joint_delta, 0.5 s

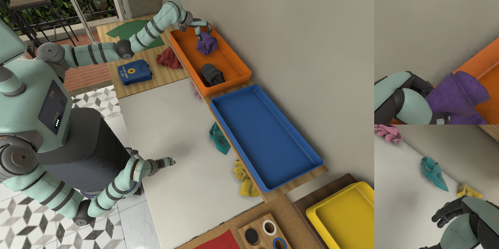R joints 30 31 -7 112 72 -105 52, 512 -206 903, -4 17 -99, 97 23 0, 44, tips 12 11 105, 18 68 106, 3 68 106. L joints 83 30 8 50 38 -86 43, 759 313 1174, 35 -12 -93, -91 -29 -31, 14, tips 13 -27 104, 18 -53 105, 4 -53 105. Torso joints 244. Base. Camera 586 -464 1696, 6 50 -86, 100 -10 1

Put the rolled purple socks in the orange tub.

R500500500500500501500500t500500500i500500500m500499500 L479483529554532386552487t501486495i499510497m500505498
